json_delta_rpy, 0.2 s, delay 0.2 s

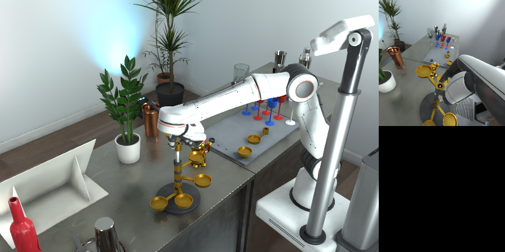R 453 356 284, 44 2 -90, 9 -100 2, 11, tips 22 43 176, 22 87 178, 10 63 89, -15 61 79, -31 59 72. Base. Camera -532 1072 1115, 67 -52 -53, -61 -79 0

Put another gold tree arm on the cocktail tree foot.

{"arm": {"position": {"x": -0.5, "y": -0.5, "z": -19.2}, "grip": 0.00}}
